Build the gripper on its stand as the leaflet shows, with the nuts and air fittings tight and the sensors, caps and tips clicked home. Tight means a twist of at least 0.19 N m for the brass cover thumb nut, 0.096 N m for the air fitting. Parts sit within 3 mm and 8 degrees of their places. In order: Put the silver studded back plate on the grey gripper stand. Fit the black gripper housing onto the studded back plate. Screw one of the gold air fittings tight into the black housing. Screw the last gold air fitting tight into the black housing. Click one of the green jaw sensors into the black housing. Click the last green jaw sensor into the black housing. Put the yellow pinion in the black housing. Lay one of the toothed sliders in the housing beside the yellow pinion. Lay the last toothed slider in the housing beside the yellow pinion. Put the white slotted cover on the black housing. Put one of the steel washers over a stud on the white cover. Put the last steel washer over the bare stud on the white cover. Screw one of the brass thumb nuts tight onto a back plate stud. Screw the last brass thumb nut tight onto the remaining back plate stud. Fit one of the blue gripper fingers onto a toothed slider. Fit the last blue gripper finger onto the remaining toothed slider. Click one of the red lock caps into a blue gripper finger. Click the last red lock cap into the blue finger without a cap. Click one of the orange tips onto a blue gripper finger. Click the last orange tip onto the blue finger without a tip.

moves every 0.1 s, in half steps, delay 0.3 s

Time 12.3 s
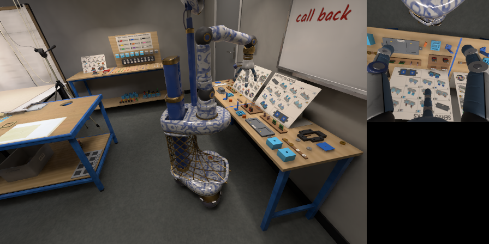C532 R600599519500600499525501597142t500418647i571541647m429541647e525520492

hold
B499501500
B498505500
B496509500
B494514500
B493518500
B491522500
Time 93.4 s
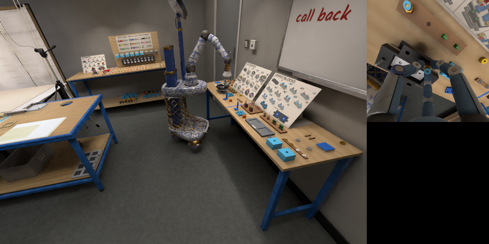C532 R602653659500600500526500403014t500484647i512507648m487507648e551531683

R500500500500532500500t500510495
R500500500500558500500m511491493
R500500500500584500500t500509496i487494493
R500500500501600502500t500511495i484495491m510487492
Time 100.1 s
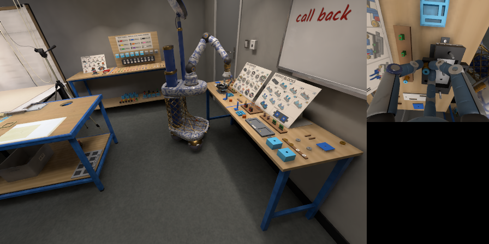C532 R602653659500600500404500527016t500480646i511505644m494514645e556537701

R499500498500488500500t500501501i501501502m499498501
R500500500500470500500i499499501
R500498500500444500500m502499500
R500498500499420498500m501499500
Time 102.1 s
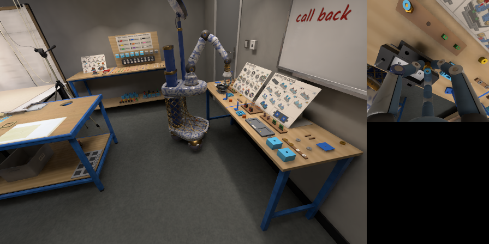C532 R602653659500600500526500403016t500483647i513507648m487508647e551531683

Rt500512495i486492491m514492492
R500500500500512500500t500510495i487492492m513493492
R500500500500532500500
R500500500501558502500i487493493m512492493
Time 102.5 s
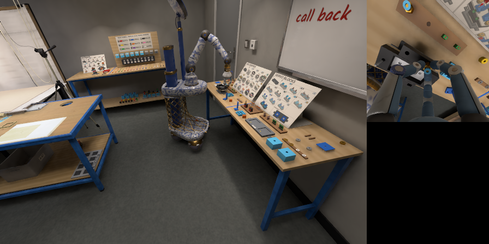C532 R602653659500600500526500403013t500485647i512507647m488507646e551531683

R500500500501584502500i486494492m511491493
R500500500501600502500t500511495i482494491m511488493
R500500500501604502500t500512494i481496490m511486491e508510535
R498500501501604502500t500513493i481498490m512483490
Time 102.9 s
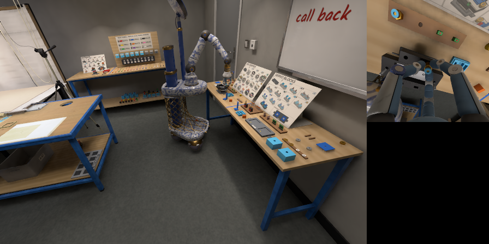C532 R602653659500600500493500400013t500485646i514505647m490510646e551531685

R499498503500604500500t500514493i480500490m512480489
R499498503500592500500m509478490
R500500500501568502500i480502491m507477491
R498500501501542502500i482504493m506476491
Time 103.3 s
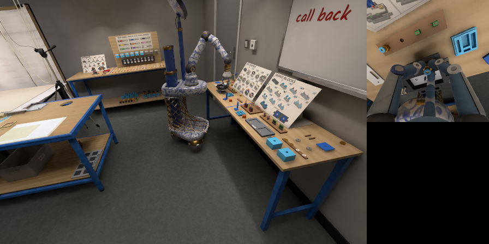C532 R602653659500600501424500435012t500486646i512502645m493514645e553533691

R498500504500518500500i484506494m506475490
R498500504t501513493i485508495
hold
hold
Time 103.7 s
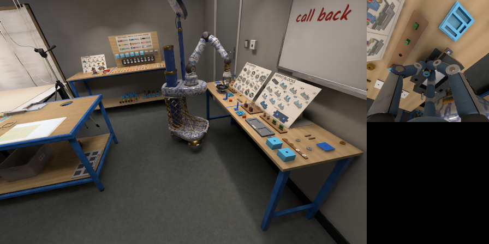C532 R603653659500600500403501474008t500487646i509500644m493513645e554535696

Rt500507497i493502498m504487496
Rt500499500i500499500m501500500
Ri501501500m499500500
Rt500499500m498500500
Rt500499499i501503499m497500500
Rt500498499m496500500
Rt500493500i506508501m491501501
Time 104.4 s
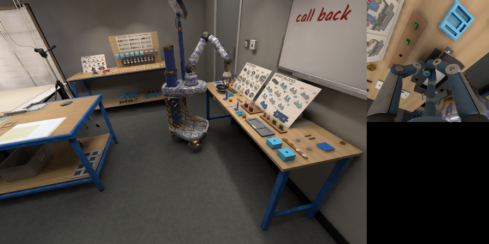C532 R602653659501600500403501475012t500485646i511498645m494515645e554535696

Rt500493501i508510502m491498501
Rt500496501i509511502m493497501
Ri503506501
R500500500500488500500i500502501m498498500
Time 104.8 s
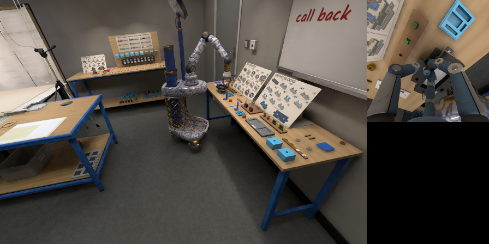C532 R602653659501600500403501474018t500482646i514502644m489515646e554535696

R500500500498466501500
R500500500498440501500
R502498499499414498500i499500500
R502498499501402497500
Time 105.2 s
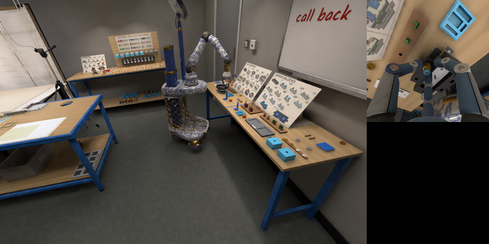C532 R602653659500600500404501471029t500478647i520511646m482512646e554535696

R499498498499406498500
R500498500499424498500t500505500i495497500m504498500
R500500500500452500500
R500500500500476500500t500505500i495497500m504497500
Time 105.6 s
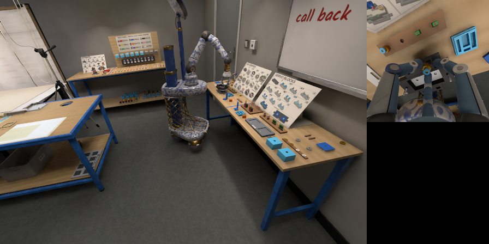C532 R602653659500600500437500422028t500478647i519511647m481511646e553533690

Ri495497500m504497500
Rt500499500i495497500m504497500
Rt500499500i495497500m500499500
R499500498500500500500t500506498i494497497m506497497
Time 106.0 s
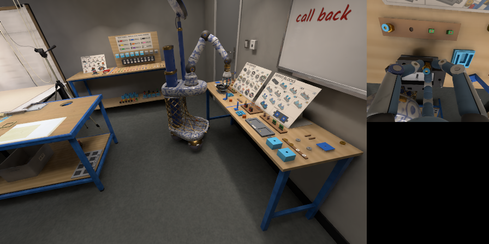C532 R603653659500600500473500404019t500483647i515509647m485509646e552532687

Rt500512495i488493492m512493493
R500500500t500512495m513493493
hold
R500498500500512500500
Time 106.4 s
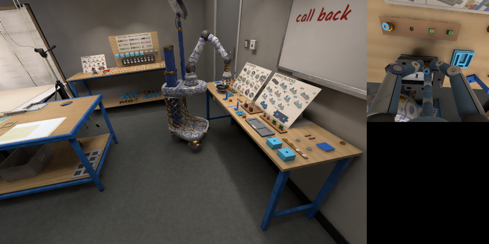C532 R602653659500600500474500403014t500483647i511506647m486508647e552532687

R500498500500532500500
R500500500501558502500i489493493m512492493
R500500500501584502500
R500500500501598502500i487495492
R498498501501604502500t500511494i484496491m510488492
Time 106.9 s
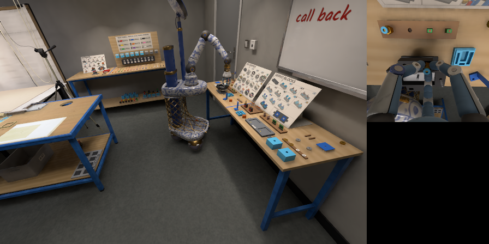C532 R602653659500600500463500407012t500485646i511506646m488508646e552532688

R500500500501604502500t500509496i486499494m505487495
R499500503501602502500t500510495i485501493m505485494e509516541
R499500503500590500500t500510495i486503494m506482492
R500500504500568500500t500511494i484505493m507479491
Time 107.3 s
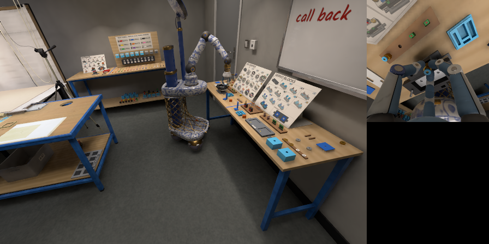C532 R602653659500600500411500454012t500485646i512502645m492512645e554534693

R499500503501544502500t501512494i483506494m505476492
Rt501512494i484508494m503475492
R501500506500504500500m504476491
Rt501513493i489501495
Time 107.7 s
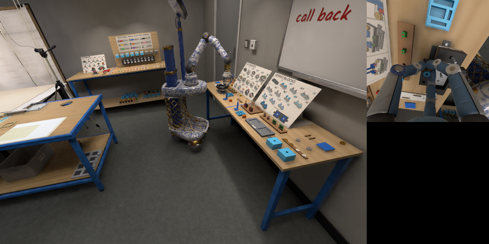C532 R602653659501600500402501518010t500487645i509498643m495514644e556537700

hold
hold
R504498507t500507497i495501498m503488496
Rt500500501i499500500m500500501
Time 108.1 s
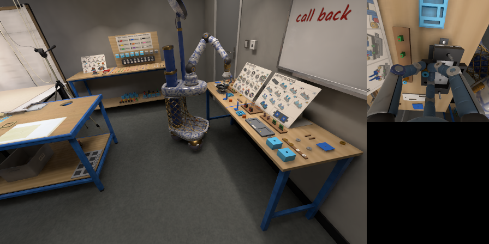C532 R602653658500600500404500527007t500487645i506504643m494512644e556538701

Rt500499500i501500500m499500500
Rt500499500i501501500m498500500
Rt500498499m497499500
Rt500498499i500502499m495499500
Rt500493499i508506500m490501501
Rt500493500i510507500m488501501
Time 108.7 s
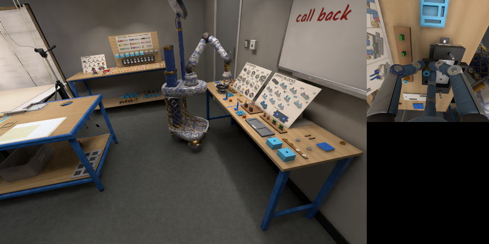C532 R602653659500600500404500527013t500484646i509505645m494515644e556538701

Rt500496501i511507501m487497502
Rt500499501i505503502m494497501
Ri501500502m498497501
Ri499499501
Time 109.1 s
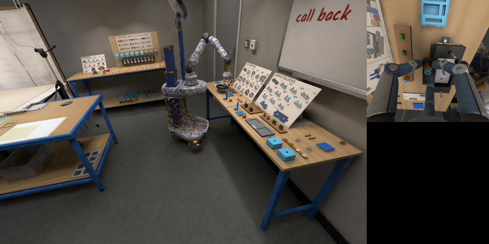C532 R602653659500600500404500526028t500477646i517510645m484516645e556538702

hold
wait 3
R500500500500486500500
R500500500500472500500
R499500503500468500500
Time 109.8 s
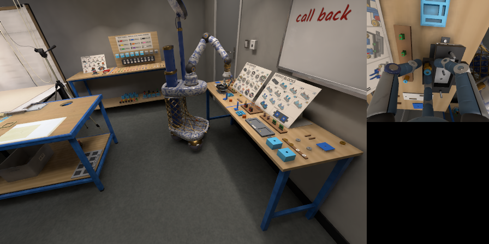C532 R602653659500600500403500526031t500477646i520512647m480512647e556538701

R499500503500472500500
R499500503500484500500
R500500500
hold
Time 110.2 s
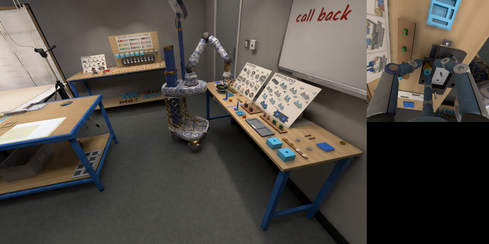C532 R602653659500600500400500507031t500477646i520512647m480512647e555537700

Rt500502500i498498500m502498500
Rt500505500i496497500m504497500
Rm504497500
Rt500505500i496498500m505497500
Rt500505500i496498500m505497500
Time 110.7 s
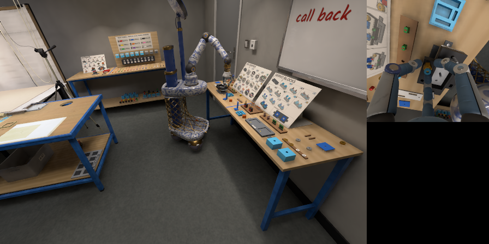C532 R602653660500600500400500503028t500478646i519511647m481511647e555537699

Rt500505500i496498500m505497500
Rt500505500i496498500m505497500
Rt500499500i495497500m501500500
Rt500504498i496498498m505497497
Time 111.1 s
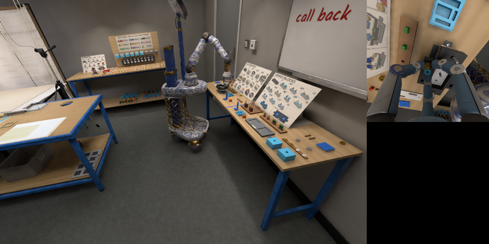C532 R602653660500600500400500503016t500484647i514508647m486508647e555537699

Rt500512494i487493492m514492491
Rt500518490i480489486m522487485
Rt500515493i484491490m518489489
Rt500514493
hold
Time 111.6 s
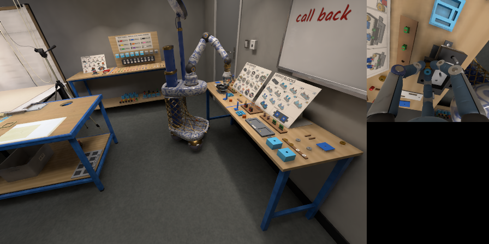C532 R602653660500600500400500503012t500486647i511507646m488507647e555537699

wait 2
R500498500500512500500
R500498500500526500500
R500500500500532500500
R500500500500530500500
R500500500500518500500
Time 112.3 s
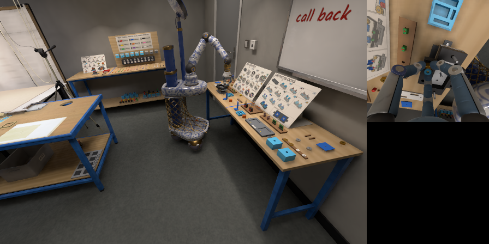C532 R602653659500600500400500509011t500487646i512506646m489507646e555537700

Ri482493489m514487490
Rt500515492i479492488m516485489
Rt500517490i477491485m518484486
Rt500519489i475490483m520483484
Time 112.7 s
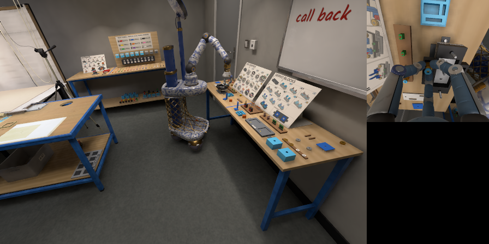C532 R602653659500600500404500526011t500487646i513505646m490508646e556538701

hold
R500498500500502500500i475490484
R500498500500510500500m519482484
R500500500500516500500
R500500500500518500500
R500498500500518500500i474492484m518481485
hold
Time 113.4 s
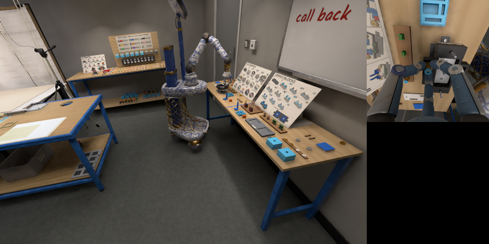C532 R602653659500600500404500529011t500487646i513505646m490508646e556538702

hold
Ri473493484m517479485
hold
Rt501519490i472494484m516479485
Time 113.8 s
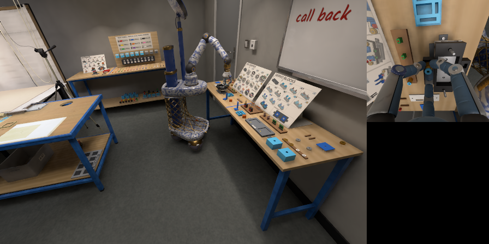C532 R602653659500600500408500539011t500487646i514504646m491509646e556538703

hold
R501500502500504500500
R501500502501510502500t501519489i472494483m516478484
R500500500501516502500
R498500501500518500500
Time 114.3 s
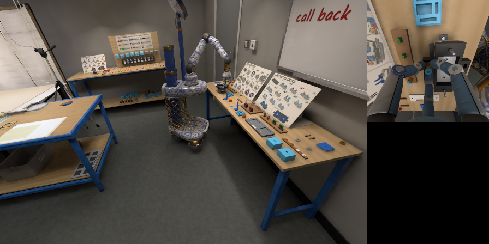C532 R602653659500600500408500539011t500487646i514505646m491508646e556538703

R498498501500518500500t501519489i471495483m515477484
R500500500500512500500
R501500502
Rt501519489i470496482m514476484
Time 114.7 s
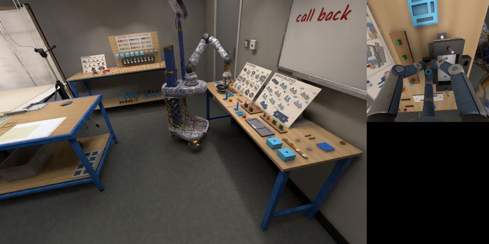C532 R602653659500600500412500548011t500487646i514505646m491508646e556539704

Rt501519489
Rt501519489i470497482m514475484
Rt501519489
Rt501514492i477494487m513482488
Rt500505498i492499497m504494497
R500498500t500499500i500501500m499500500
R500498500t500499500i500501500m498500500
Rt500498500i501501500m498500500
Ri501502500m498500500
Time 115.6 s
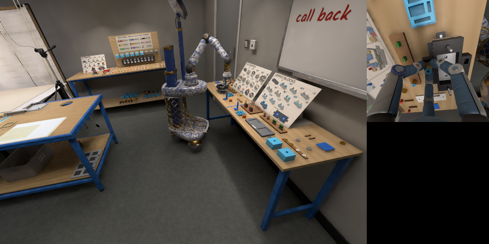C532 R602653659500600500414500552013t500486647i515504646m491509646e557539705

Rt500495500i503504500m494503500
Ri503506500m493502500
Ri502505500m494501500
Ri500502500
hold
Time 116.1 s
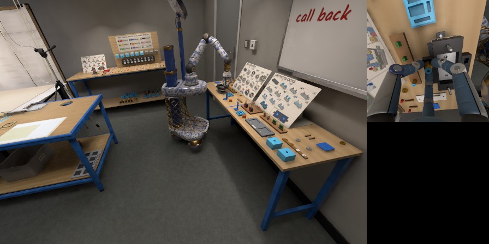C532 R602653660500600500415500552021t500481647i518507647m487511646e556539705

Ri499500500
hold
Rm500499500
R500496500
R500482500
R499464503500498500500t500497500i502501500m498501500
R506452513500484500500
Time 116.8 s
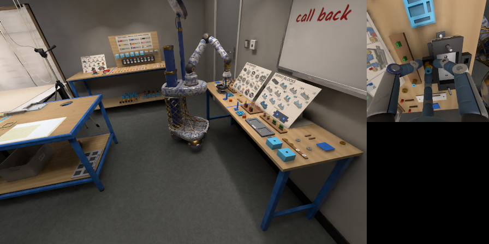C532 R602653659500600500415500552026t500479647i518511647m482511646e556539705

R514450531500464500500t500498500
R525474555500438500500
R535504572500418500500
R537524576500410500500
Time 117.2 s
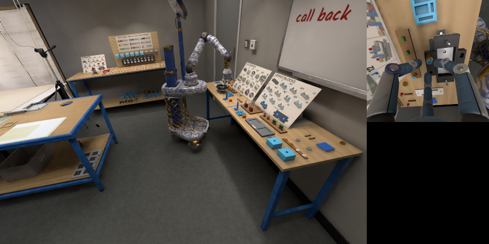C532 R603645662501600500410501544030t500477647i520511647m481511646e552536705

R533532569500410500500
R527540559501416497500
R520546544501426497500
R512538528502446499500
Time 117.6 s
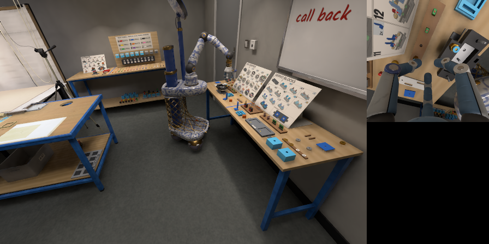C532 R611646677500600500401499484031t500477647i520512647m480512646e550536706

R507526515502466499500
R504514507501484497500
hold
hold
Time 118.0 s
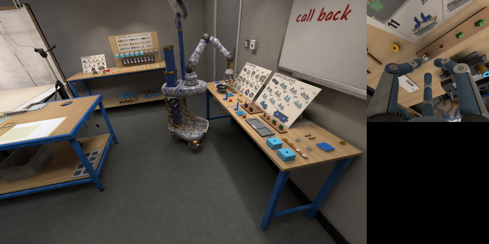C532 R615655685499600500421499439031t500477647i520512647m480512646e556539706

hold
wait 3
R503512498
R505526497
R505536497501498502500
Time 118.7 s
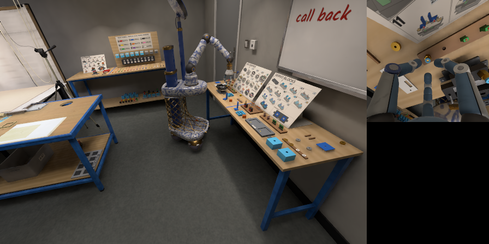C532 R615656686500600500423500436031t500477647i520512647m480512646e556540706

R503538501t500504500i497499500m502499500
R500532500t500506500i495497500m504498500
R500520500t500506500
R499508498t500506500i495497500m504498500
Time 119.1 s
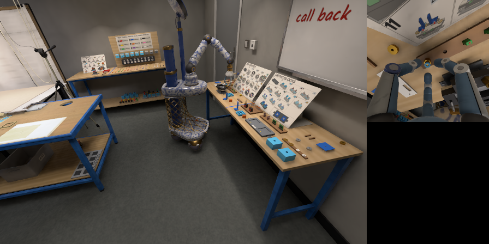C532 R616661685500600500424500436031t500477647i520512647m480512646e560542706

Rt500506500i495497500m504498500
Rt500506500i495497500m504497500
Rt500503500i495497500m504497500
R500500500t500503498i496498498m504497498
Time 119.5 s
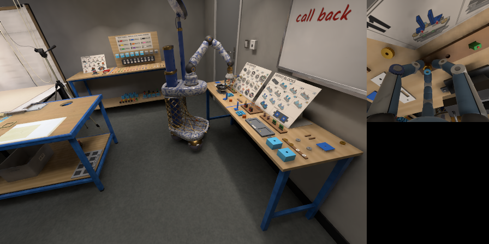C532 R616666685499600500424500435020t500483647i516509647m484510646e563545706

Rt500507495i491495494m509494494
Rt500509495i491495494m510494494
Rt500508496
hold
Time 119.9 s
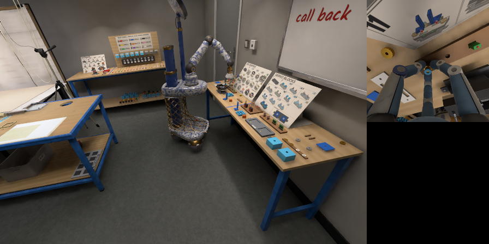C532 R616666685500600500424500435014t500487648i512507648m486509647e563545706

Rm509494495
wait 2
R500480500
R500456500500498500500
R496434498500482500500
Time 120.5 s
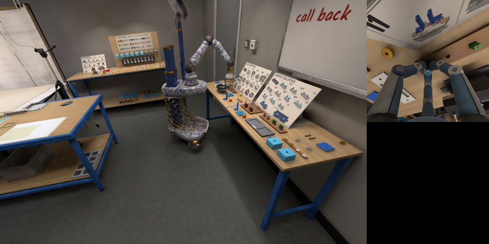C532 R616666685500600500424500435012t500487646i511506646m486508646e563545706

R495426496499462498500
R493440493499436498500t500509496i490494494m511493494
R489464490500412500500t500510495i488494493m512492493
R488482488498402501500i488493493m513492493
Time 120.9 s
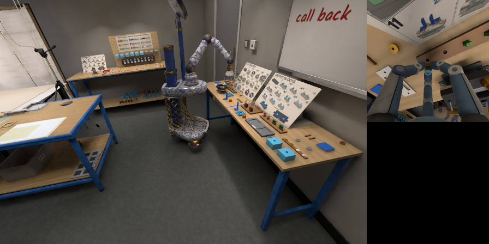C532 R616657685500600500428500431012t500487646i511506646m486508646e558540705

R489490490498402501500
R490494492500402500500
R489496490500402500500
R488496488500402500500
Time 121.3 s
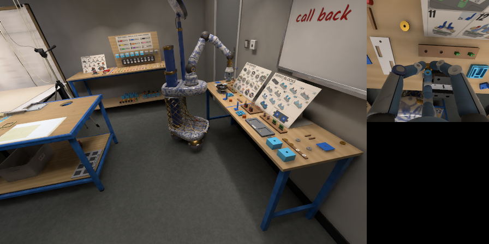C532 R614648683500600500480500402012t500488646i511506646m486508646e552534698

R489494490500402500500
R489494490500402500500
R489494490500402500500
R489496490500402500500
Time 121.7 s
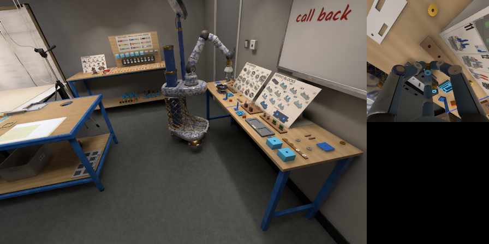C532 R612647681499600500552500415012t500488646i511506646m487508646e550532691

R489496490500402500500
R489494490500402500500
R487496490500402500500
R487496490500402500500
